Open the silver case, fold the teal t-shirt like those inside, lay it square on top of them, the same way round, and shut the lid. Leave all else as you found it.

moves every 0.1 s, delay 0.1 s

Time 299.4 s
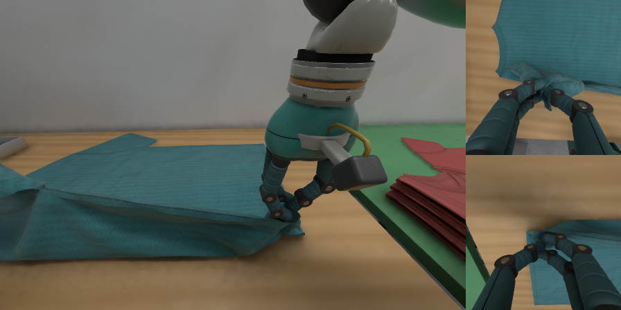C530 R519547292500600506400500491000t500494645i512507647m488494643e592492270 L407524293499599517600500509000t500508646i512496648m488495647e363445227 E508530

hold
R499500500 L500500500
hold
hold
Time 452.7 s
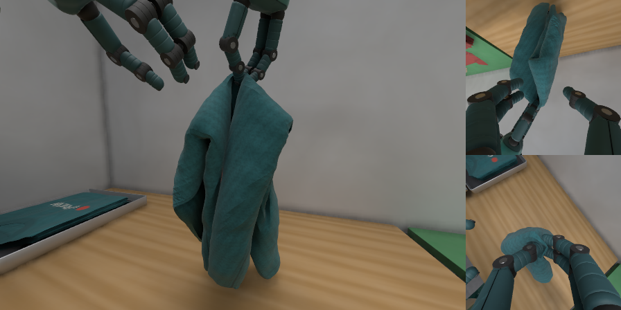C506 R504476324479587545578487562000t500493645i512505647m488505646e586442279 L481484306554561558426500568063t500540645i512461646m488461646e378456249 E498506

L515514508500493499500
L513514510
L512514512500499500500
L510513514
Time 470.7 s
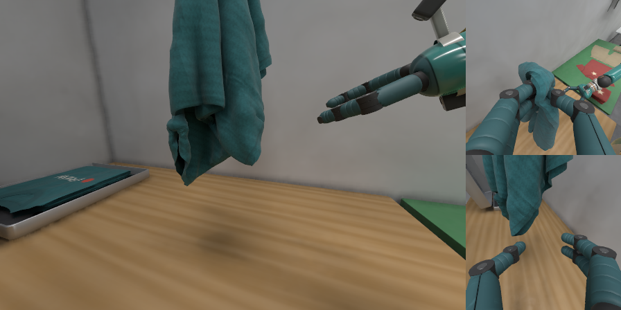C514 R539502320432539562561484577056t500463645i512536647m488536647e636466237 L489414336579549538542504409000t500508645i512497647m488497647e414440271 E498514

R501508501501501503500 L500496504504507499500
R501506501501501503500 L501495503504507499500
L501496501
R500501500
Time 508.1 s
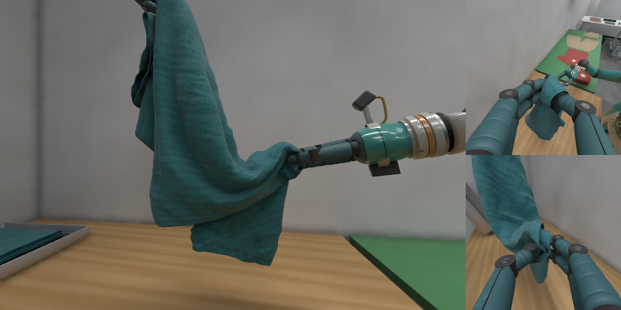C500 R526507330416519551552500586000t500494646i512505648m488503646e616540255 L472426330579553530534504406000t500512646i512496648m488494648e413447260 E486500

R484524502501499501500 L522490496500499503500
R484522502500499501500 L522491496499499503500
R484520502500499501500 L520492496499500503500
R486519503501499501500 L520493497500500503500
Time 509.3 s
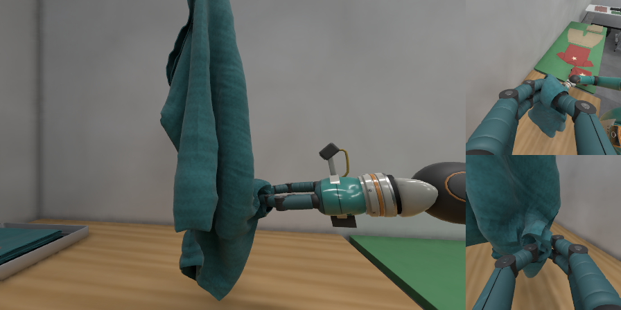C500 R515521331414516549550500587000t500494646i512505648m488503646e607548252 L487421328575559531535505406000t500512646i512496648m488494648e424440260 E486500

R500500499
L499499501
hold
hold
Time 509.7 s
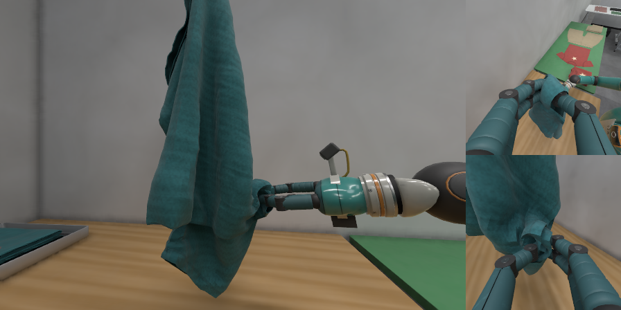C500 R515521331414516549550500587000t500494646i512505648m488503646e607548252 L486421328575559531535505406000t500512646i512496648m488494648e424439260 E486500

hold
hold
hold
hold
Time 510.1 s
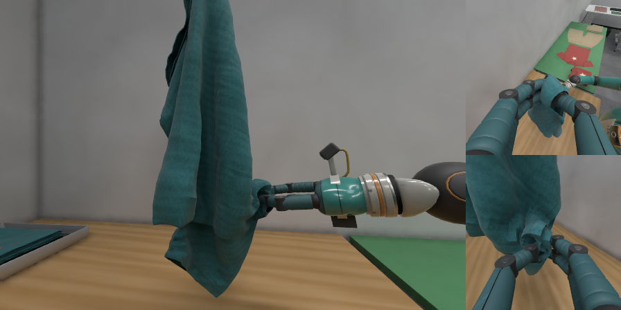C500 R515521331414516549550500587000t500494646i512505648m488503646e607548252 L486421328575559531535505406000t500512646i512496648m488494648e424439260 E486500

hold
hold
hold
hold
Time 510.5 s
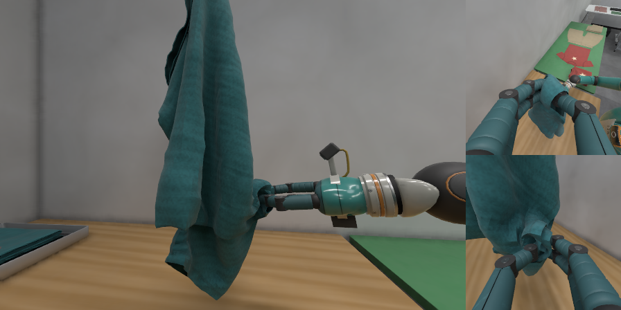C500 R515521331414516549550500587000t500494646i512505648m488503646e607548252 L486421328575559531535505406000t500512646i512496648m488494648e424439260 E486500

hold
hold
hold
hold
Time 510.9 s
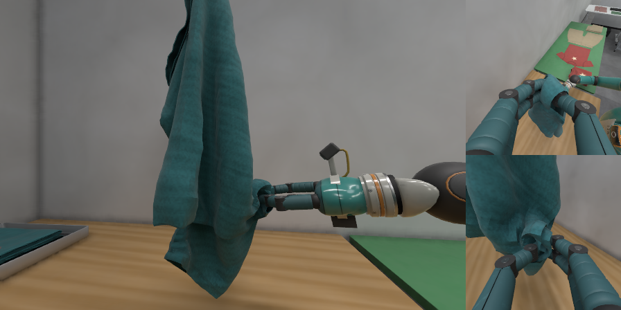C500 R515521331414516549550500587000t500494646i512505648m488503646e607548252 L486421328575559531535505406000t500512646i512496648m488494648e424439260 E486500

hold
hold
hold
Rt500527482i500476486m500480489
Rt500507493i500496495m500499497
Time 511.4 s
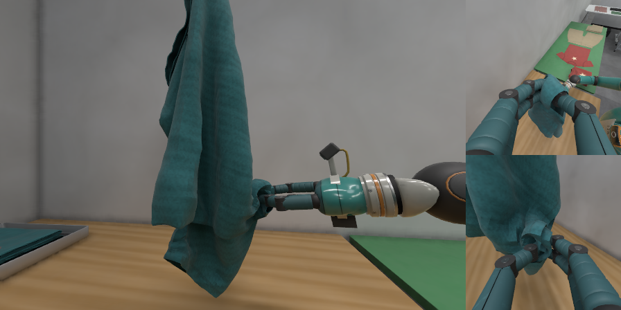C500 R515521331414516549550500587000t500494646i512505648m488504646e607548252 L486421328575559531535505406000t500512646i512496648m488494648e424439260 E486500

Rt500479500i500521499m500523501
Rt500472501i500528500m500534501
Rt500465501i500530500m500534501
Rt500480500i500521500m500519500
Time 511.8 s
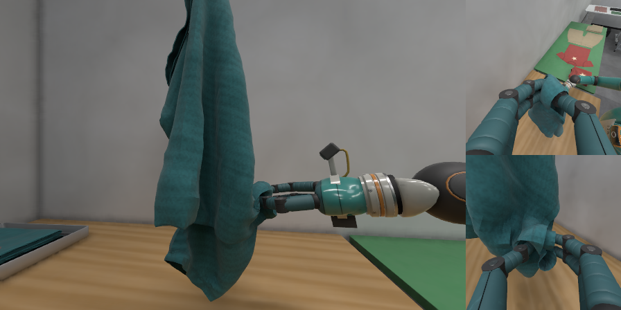C500 R515521331414516549550500587052t500464646i512532647m488535647e607548252 L486421328575559531535505406000t500512646i512496648m488494648e424439260 E486500

Rt500492499i500510499
Rm500501500
Rt500501500i500501500
hold
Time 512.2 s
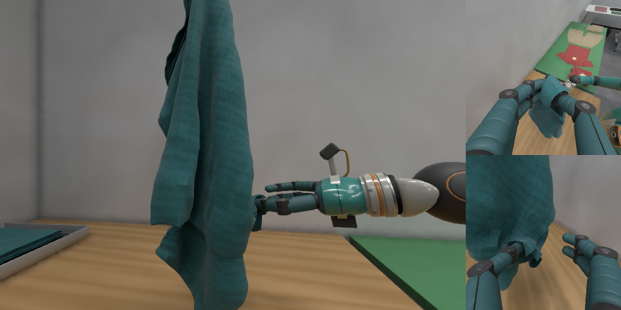C500 R515521331414516549550500587060t500461645i512538647m488538647e607548252 L486421328575559531535505406000t500512646i512496648m488494648e424439260 E486500

hold
hold
hold
hold
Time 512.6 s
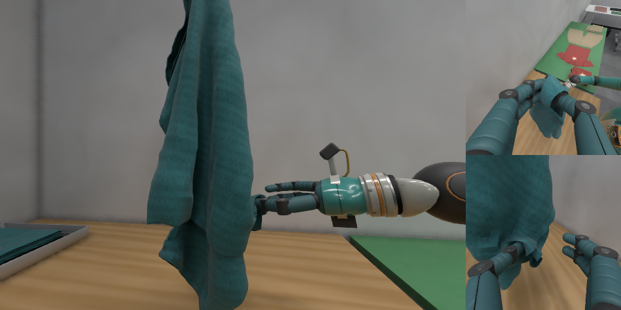C500 R515521331414516549550500587060t500461645i512538647m488538647e607548252 L486421328575559531535505406000t500512646i512496648m488494648e424439260 E486500

hold
hold
R503500499
R508499496
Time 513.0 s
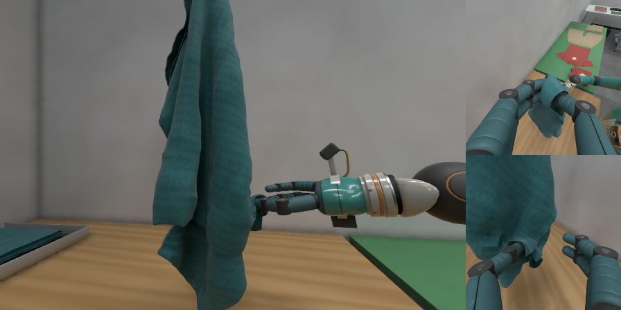C500 R516521331414516549550500587060t500461645i512538647m488538647e607548251 L486421328575559531535505406000t500512646i512496648m488494648e424439260 E486500

R512499494e507500490
R515500492
R517501491
R519500491
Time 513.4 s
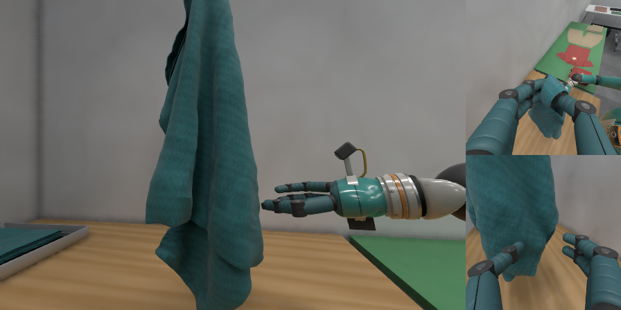C500 R523522327414516549550500587060t500461645i512538647m488538647e612548246 L486421328575559531535505406000t500512646i512496648m488494648e424439260 E486500

R521499490
R522500489
R522501489
R522500489
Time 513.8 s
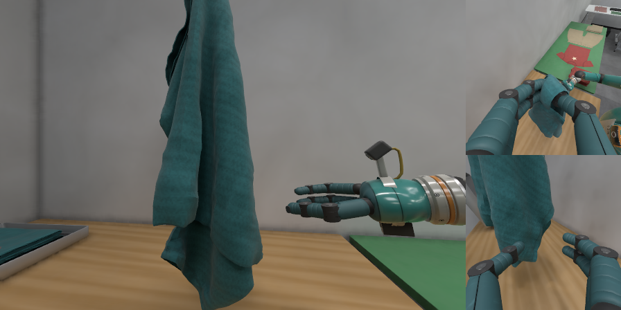C500 R532521323414516549550500587060t500461645i512538647m488538647e618545238 L486421328575559531535505406000t500512646i512496648m488494648e424439260 E486500

R522500489
R522500490
R521500490
R518500491
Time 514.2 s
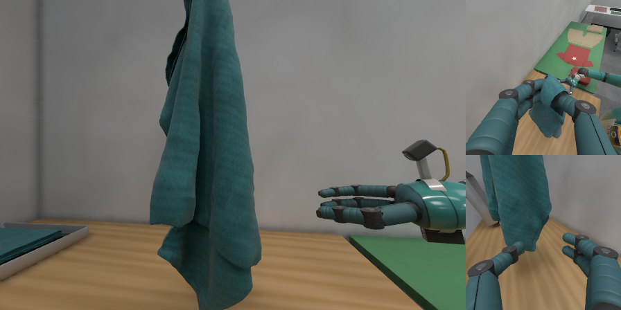C500 R540521319414516549550500587060t500461645i512538647m488538647e622543230 L486421328575559531535505406000t500512646i512496648m488494648e424439260 E486500

R516500492
R514500493
R510500495
R505500498
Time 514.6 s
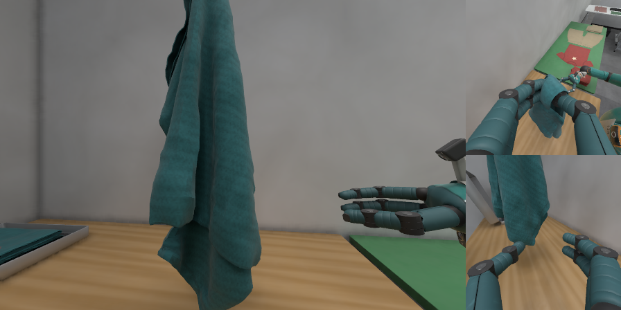C500 R546521316414516549550500587060t500461645i512538647m488538647e624542224 L486421328575559531535505406000t500512646i512496648m488494648e424439260 E486500

hold
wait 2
E503506
E513522
E523538
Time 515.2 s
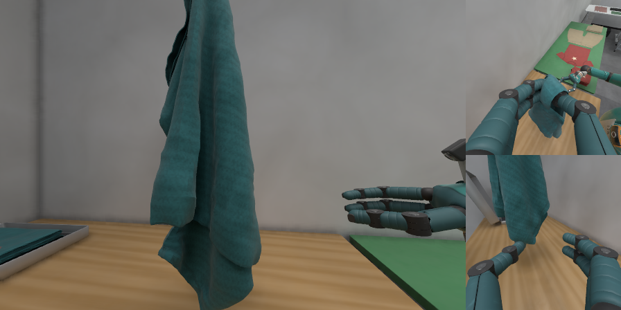C501 R547521316415516550550500586060t500461645i512538647m488538647e624542223 L487421328575559531534505406000t500512646i512496648m488494648e424439261 E486501

E525542
hold
hold
hold
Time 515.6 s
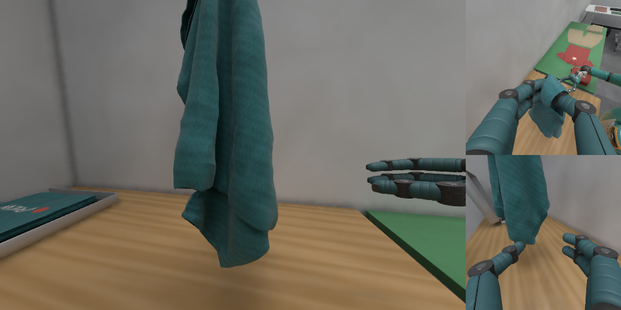C510 R555518310419516557558500582060t500461645i512538647m488538647e623539212 L496418328577559524526505404000t500512646i512496648m488494648e427436266 E492509

hold
hold
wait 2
R502493502500500501500 L500501503500499499500
R503486504501500502500 L501502507500498499500
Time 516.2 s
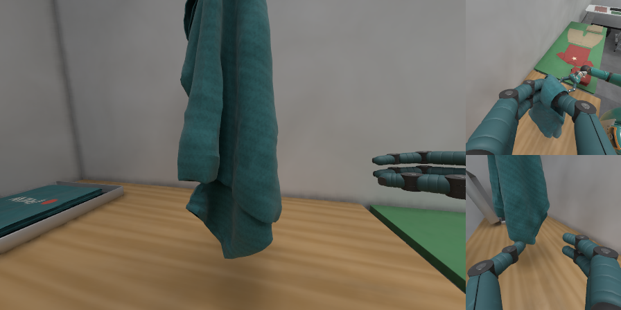C510 R555518310420515557558500581060t500461645i512538647m488538647e623539211 L496417328577559524525505403000t500512646i512496648m488494648e427436267 E492510

R504481505502499502500 L501504509500497499500
R506478505502499503500 L501504510500497499500
R506475506502500503500 L500505511500496498500
R506473507502500503500 L500504512501496498500
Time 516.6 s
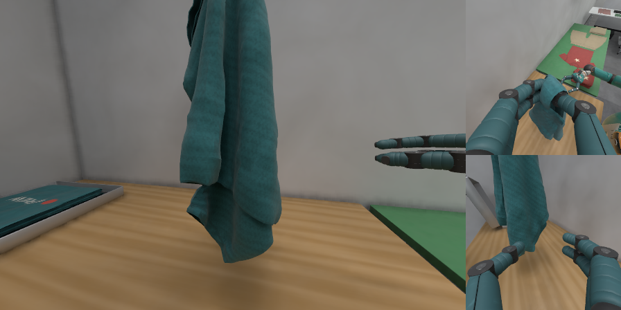C510 R557507312419511557557500582060t500461645i512538647m488538647e624537216 L497419333577557527530505405000t500512646i512496648m488494648e428437268 E492510

R507471508502500504500 L500505513501495498500
R507469508503499504500 L501505514500495498500
R508468508503499504500 L501506514500495498500
R508467508503499504500 L501505514501495498500
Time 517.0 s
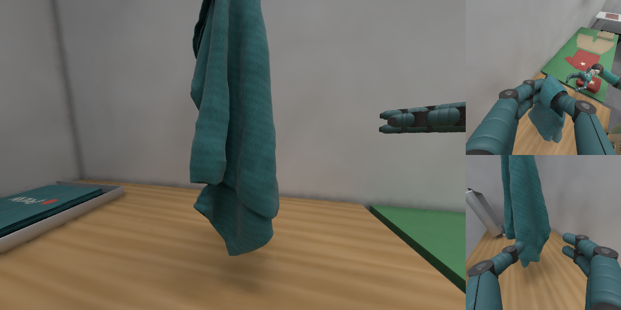C510 R560494316418504556556500583060t500461645i512538647m488538647e626534223 L497422339577555533537504407000t500512646i512495648m488494648e428439269 E492510

R508467508503500504500 L501505515501495498500
R507466508503500504500 L500506515501495498500
R508466509503500505500 L501506515501495498500
R508466509503499505500 L501506515501495497500
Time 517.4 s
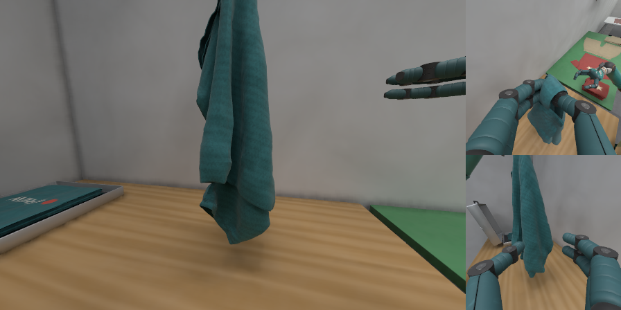C510 R564480319417497556556501583060t500461645i512538647m488538647e628529231 L497424346576552540544505410000t500512646i512495648m488494648e429441270 E492510

R508466509503499504500 L501506515500495497500
R507467508503499504500 L501506515500495498500
R507468508503500504500 L501505514501495498500
R508469508502500504500 L501505514501495498500
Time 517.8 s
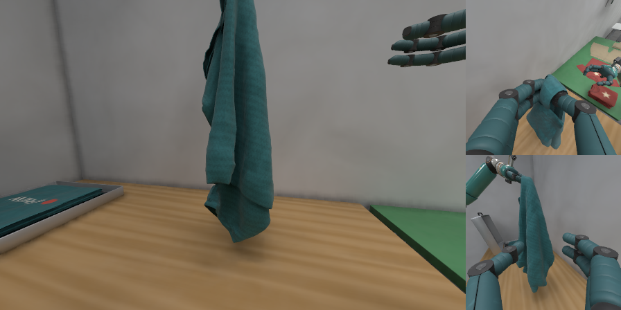C510 R567467323417490554555500584060t500461645i512538647m488538647e629524239 L498426351575550545550503413000t500512646i512495648m488494648e430443271 E492510

R507470508502500504500 L501505513501495498500
R506472507503500504500 L501505512501496498500
R506475506503500503500 L501505511500496498500
R506477506502499503500 L500504510500496499500
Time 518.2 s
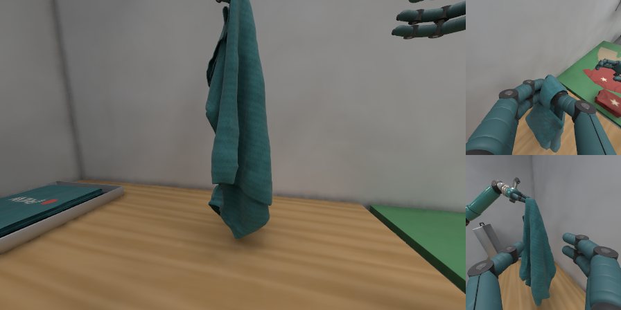C510 R570453326417483554554500584060t500461645i512538647m488538647e629519246 L498429358573547551556503417000t500512646i512495648m488494648e431445272 E492510

R505480505501499503500 L500503509501497499500
R503483504501500502500 L500502508501497499500
R502490503 L500502504500498499500
hold
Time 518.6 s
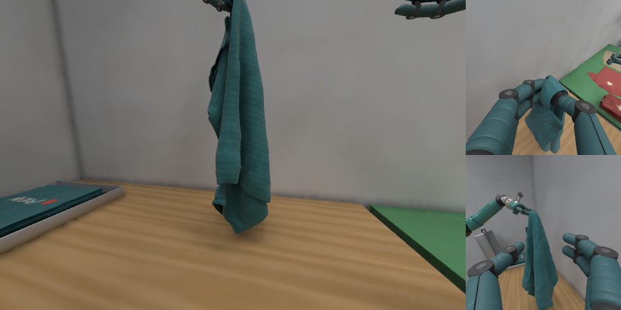C510 R571446328417480553554501584060t500461645i512538647m488538647e629515250 L498430361571545554559502420000t500512646i512495648m488494648e432445272 E492510

L500500500
hold
hold
hold
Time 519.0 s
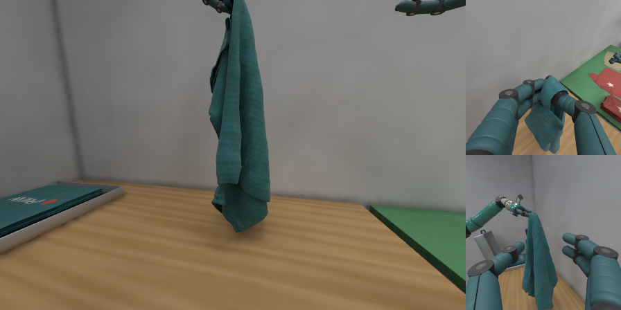C510 R572446328417480553554501584060t500461645i512538647m488538647e629515250 L498430361571545554559502420000t500512646i512495648m488494648e432445273 E492510

R499500500
R499500501 L501500499
hold
hold
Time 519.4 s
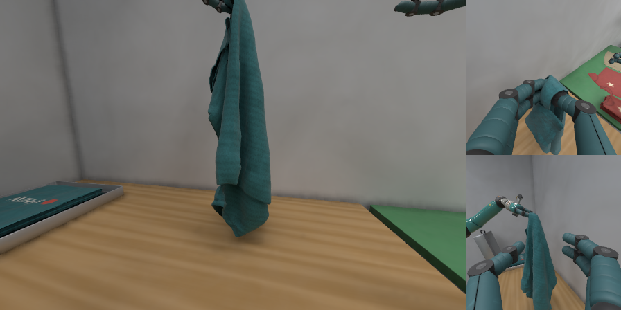C510 R571446328418480553554501584060t500461645i512538647m488538647e629515250 L498430361571545554559502419000t500512646i512495648m488494648e432446273 E492510

hold
E500499
E495486
E488468
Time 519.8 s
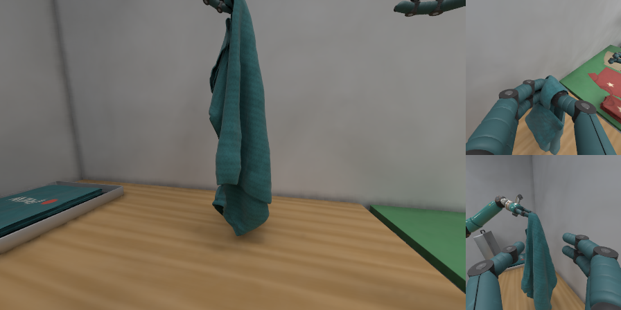C510 R571446329417480553554501584060t500461645i512538647m488538647e629515251 L498430361571545554560502420000t500512646i512495648m488494648e432446272 E492509

E483457
E486464
hold
hold
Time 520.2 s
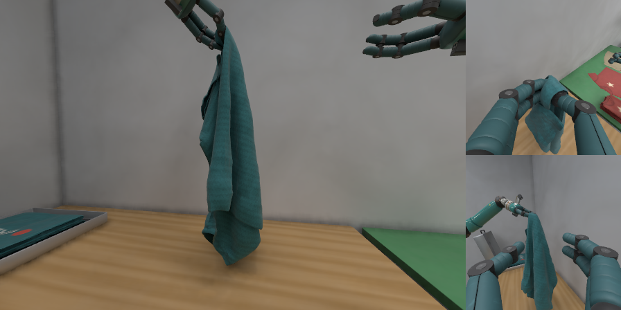C501 R565449333415480548549501587060t500461645i512538647m488538647e627518259 L491433362568545558564502423000t500512646i512495648m488494648e429449269 E488501

hold
hold
hold
hold
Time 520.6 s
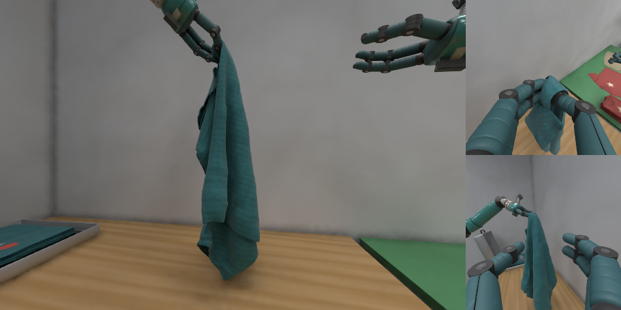C500 R565449334414480548548501587060t500461645i512538647m488538647e627519260 L490434362567545558564502424000t500512646i512495648m488494648e429449269 E488500

hold
hold
hold
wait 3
L499499500500497500500
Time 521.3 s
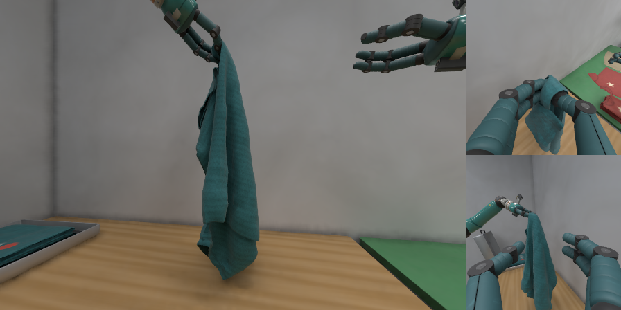C500 R565449334414480548548501587060t500461645i512538647m488538647e627519260 L490434362567545558564502424000t500512646i512495648m488494648e429449269 E488500

L498499500500493500500
L498500499500491499500e486497495
L498500499500490499500
L498499499501489499500
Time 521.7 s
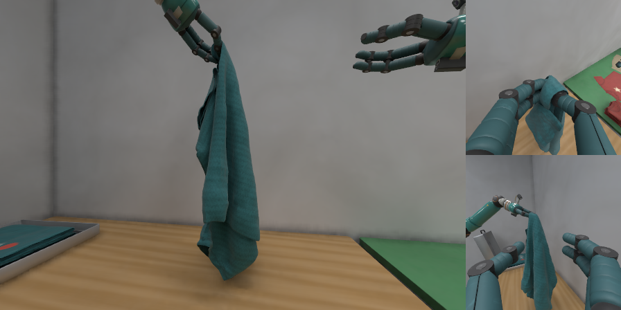C500 R565449334414480548548500588060t500461645i512538647m488538647e627519260 L489434362560545566573502432000t500511646i512495648m488494648e424448267 E488500

L498499500501487500500
L498499500500486500500
L498498499500486499500
L497498499501485499500
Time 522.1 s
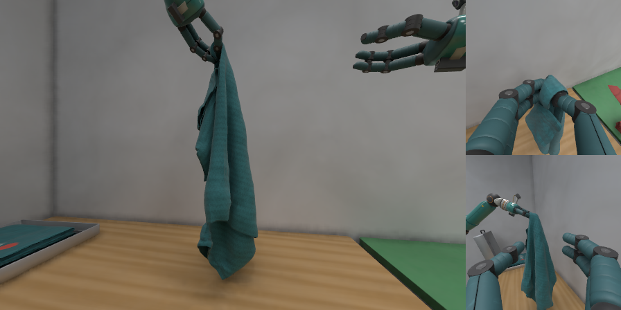C500 R565449334414480548548501588060t500461645i512538647m488538647e627519260 L487434362544544578587502450000t500511646i512495648m488494648e422445265 E488500

L497499499500484500500
L498499499500484500500
L498500500500484499500
L498500500500483499500
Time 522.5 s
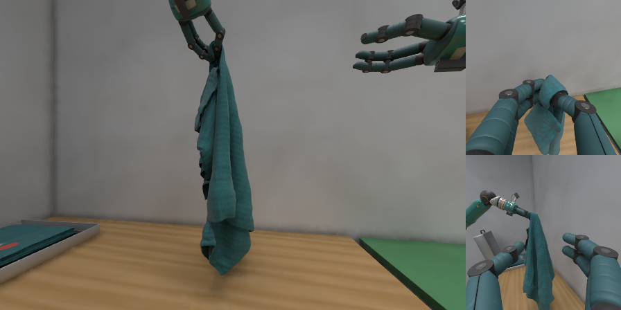C500 R565449334414480548548501588060t500461645i512538647m488538647e627519260 L486434362524544586596501472000t500511646i512495648m488494648e423440263 E488500

L498499500501483499500
L498499500501483500500
L498500500500483500500
L498499500500483499500
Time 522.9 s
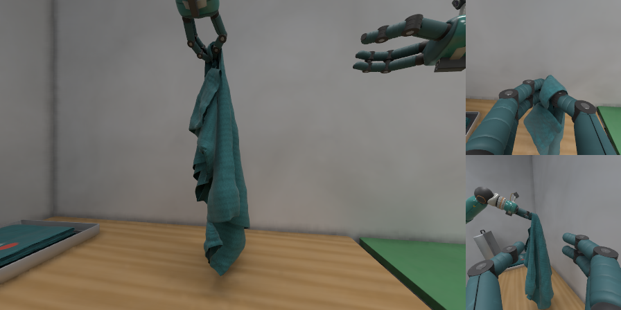C500 R565449334414480548548501587060t500461645i512538647m488538647e627519260 L484434362502543590600501497000t500510646i512495648m488493648e430436262 E488500

L498500500500483499500
L498500500500483500500
L498500500501484500500
L498499500501485499500
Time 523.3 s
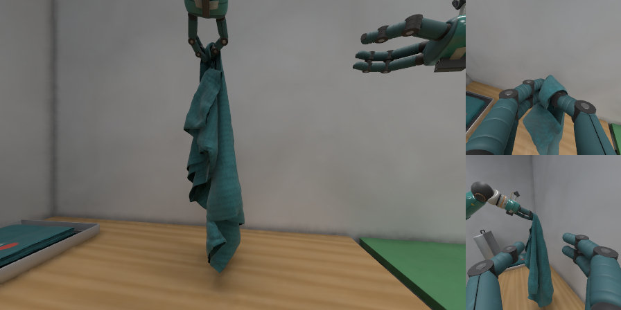C500 R565449334414480548548501587060t500461645i512538647m488538647e627519260 L483434363483543589598501519000t500510645i512495648m488493648e440433263 E488500

L497500500500485499500
L497500500500486500500
L498500501500487500500
L499499501501488500500t500469481
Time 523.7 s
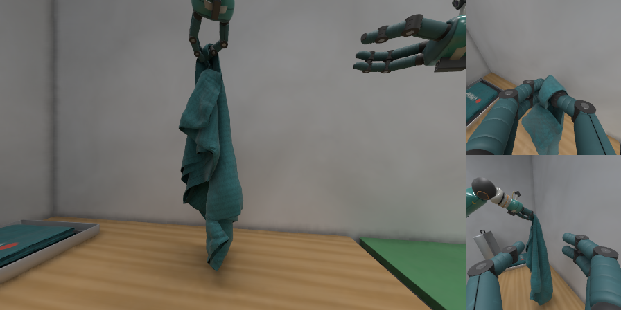C500 R565449334414480548548501587060t500461645i512538647m488538647e627519260 L481434363465543583592499539000t500510645i512495648m488493648e452434263 E488500

L499500500501489500500
L499500500500490500500
L498500500500491500500
Li500528483
